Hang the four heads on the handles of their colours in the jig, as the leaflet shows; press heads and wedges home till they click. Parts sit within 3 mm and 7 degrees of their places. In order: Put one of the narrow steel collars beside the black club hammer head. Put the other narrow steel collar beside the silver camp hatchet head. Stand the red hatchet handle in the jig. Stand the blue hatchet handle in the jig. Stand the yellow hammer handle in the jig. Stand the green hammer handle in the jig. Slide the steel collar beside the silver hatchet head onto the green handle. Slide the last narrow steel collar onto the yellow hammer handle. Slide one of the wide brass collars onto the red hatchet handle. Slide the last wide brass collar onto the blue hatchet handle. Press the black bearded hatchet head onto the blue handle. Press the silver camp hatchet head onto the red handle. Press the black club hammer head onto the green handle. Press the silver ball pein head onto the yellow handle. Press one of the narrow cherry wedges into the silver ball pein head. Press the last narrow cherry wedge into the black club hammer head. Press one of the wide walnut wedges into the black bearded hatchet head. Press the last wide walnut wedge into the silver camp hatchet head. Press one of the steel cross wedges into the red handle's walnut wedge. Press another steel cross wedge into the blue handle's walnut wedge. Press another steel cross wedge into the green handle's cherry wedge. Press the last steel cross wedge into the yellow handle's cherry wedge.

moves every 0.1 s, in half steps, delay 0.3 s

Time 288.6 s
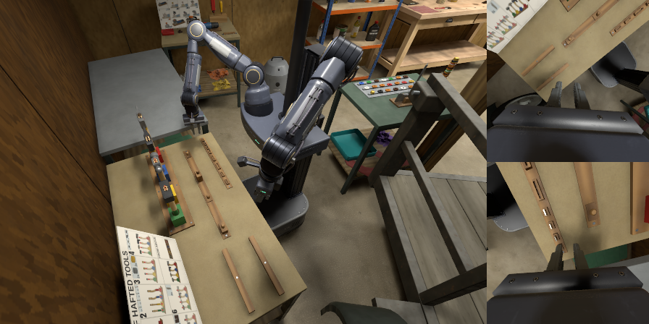C547 R429729516500600500405500470021e438610563 L509666365484599506532500595023e562572415

R512512508500492500500
hold
R502498502
hold
hold
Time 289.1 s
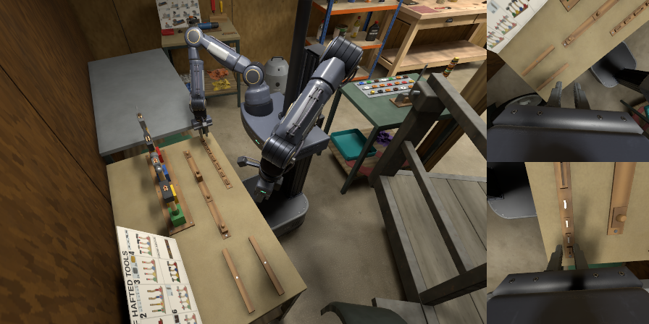C547 R436737519500600500411500455021e436613564 L509666365484599506532500595023e562572415

hold
hold
hold
R500500500
hold
R500500500
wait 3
R502516500
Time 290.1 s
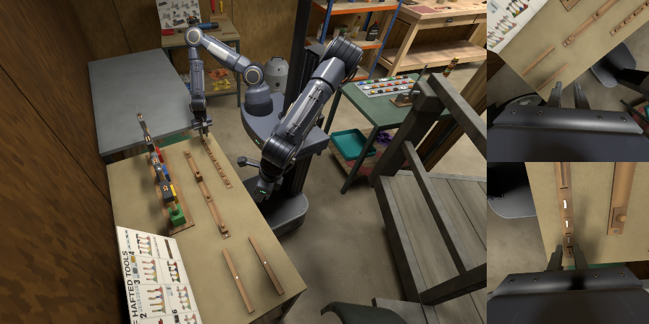C547 R435737519500600500411500455021e436614563 L509666365484599506532500595023e562572415

R500532500
R500538500
R500536500
R502534500
R502528502
R502516502
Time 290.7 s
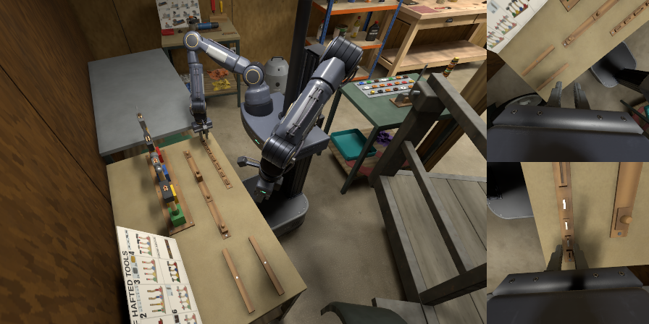C547 R435744519501600500411501455021e433620562 L509666365484599506532500595023e562572415

hold
hold
R500498502500500500479
hold
hold
hold
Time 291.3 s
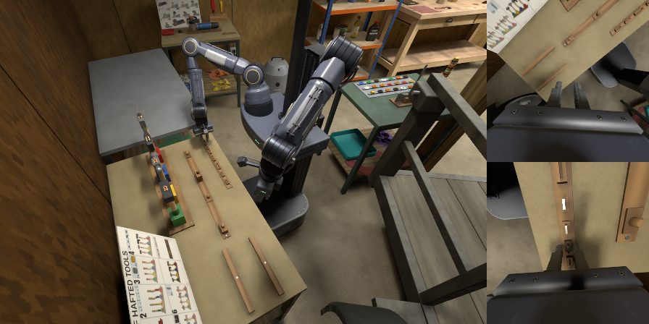C547 R436749519500600500411501455021e431624561 L509666365484599506532500595023e562572415

hold
hold
hold
hold
R502482500
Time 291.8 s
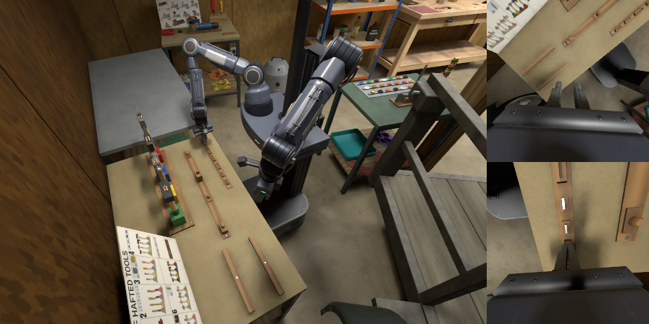C547 R435748519501600500411501455002e431624561 L509666365484599506532500595023e562572415

R502462500
R502440498
R499426494500504500500e529440515
R494410489500508500500e537432516
R491402481500512500500e543430513
R485396470500520500500e542434507
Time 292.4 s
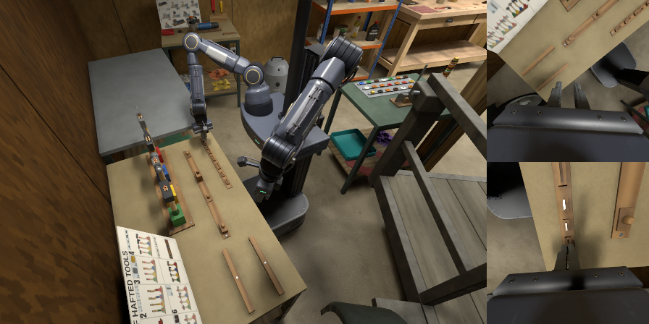C547 R435739519500600500410500456002e436613562 L509666365484599506532500595023e562572415

R479400461500526500500e536446500
R474410454500530500500
R471420446500534500500
R468428443500538500500
R468436441500538500500
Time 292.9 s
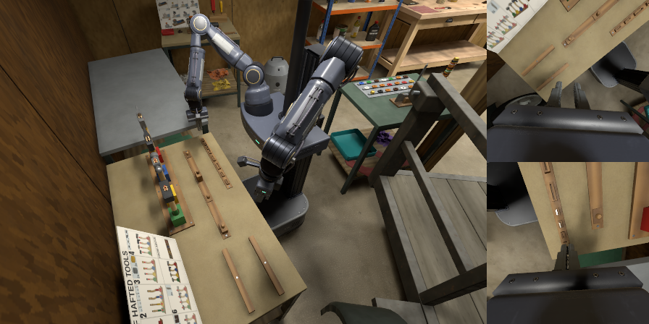C547 R431713511500600500404500471002e446597563 L509666365484599506532500595023e562572415

R470448440500538500500
R470456442500538500500
R468456443498538500500
R468458443498538500500
R468460445500536500500
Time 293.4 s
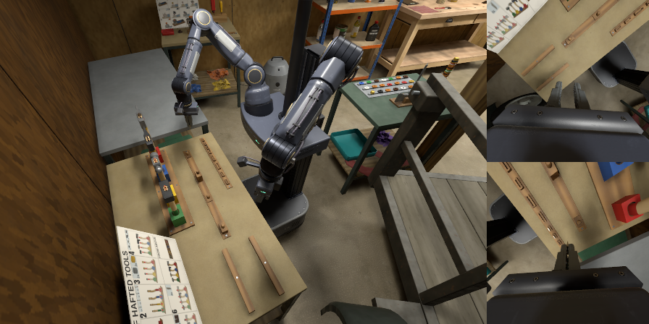C547 R422697496500600501400500505002e446594554 L509666364484599506532500595023e562572415

R468460443500538500500e487510458
R468458443500538502500e489512457
R470460442500536502500
R470458442500536502500
R468460445498536500500
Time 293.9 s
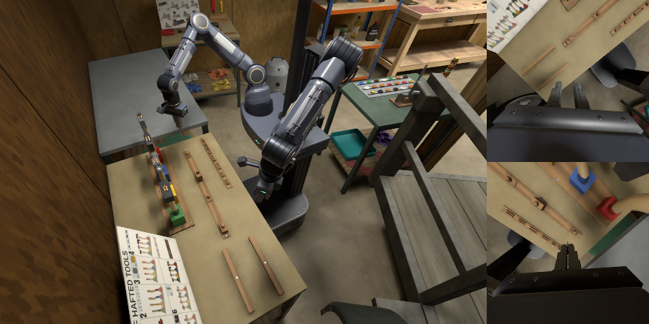C547 R414687482500600500407500536002e444594546 L509666364484599506532500595023e562571415

R468460445498538500500
R468458443500538500500
R470458444500536502500
R470460444500536502500
R473464450500534500500
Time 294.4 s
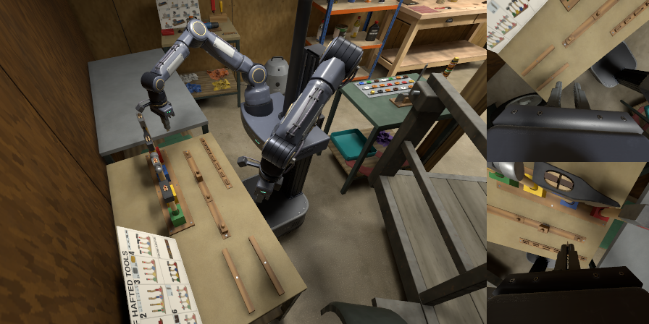C547 R404675465500600500427500569002e442598529 L509666364484599505532500595023e562572415

R476468457498528500500
R481476471498520502500
R489484482500514502500
R496492490
R498498498500502500500
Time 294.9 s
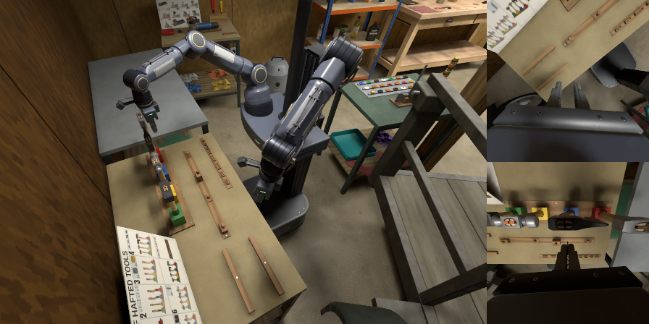C547 R396665451500600500451500587002e443604514 L509666364484599506532500595023e562572415

hold
hold
R503498504
hold
hold
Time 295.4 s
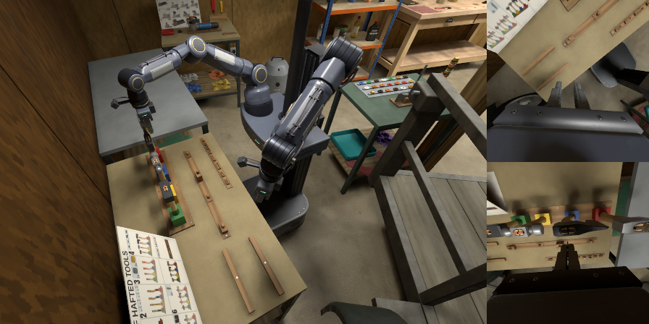C547 R395664449500600501455499589002e443605511 L509666364484599506532500595023e562572415

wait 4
R503498506
hold
R501498504
hold
R498500500
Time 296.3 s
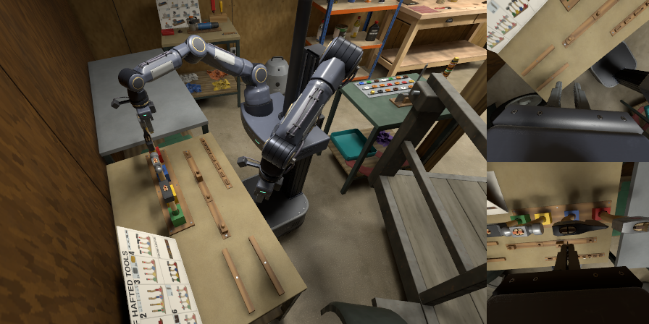C547 R395664449500600501455499589002e443605512 L509666364484599506532500595023e562572415

R487502496
R474504490
R474510490
R481516493
R491516497
